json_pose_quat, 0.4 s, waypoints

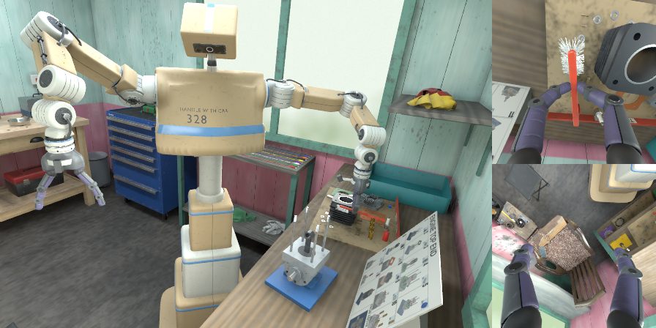R 372 -414 1128, 0 0 -100, 0 100 0, 126, tips 0 -74 146, 0 74 147. L 267 543 966, -1 2 -100, -86 51 2, 5, tips 0 11 145, 0 -11 146. Base. Camera 1118 -142 1519, -90 24 -36, 24 97 6
{"right": {"position": [0.372, -0.414, 1.128], "rotation": [0.001, 0.000, -1.000, 0.000], "gripper": 0.126, "thumb": [0.000, -0.074, 0.146], "index": [0.000, 0.074, 0.147]}, "left": {"position": [0.267, 0.543, 0.966], "rotation": [0.001, -0.494, 0.870, 0.009], "gripper": 0.005, "thumb": [0.000, 0.011, 0.145], "index": [0.000, -0.011, 0.146]}, "base": [0.000, 0.000, 0.000]}

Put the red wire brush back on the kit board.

{"right": {"position": [0.373, -0.414, 1.127]}, "left": {"position": [0.306, 0.535, 0.903], "rotation": [0.003, -0.431, 0.902, 0.000], "gripper": 0.000, "thumb": [0.000, -0.011, 0.134], "index": [0.000, 0.021, 0.126]}}
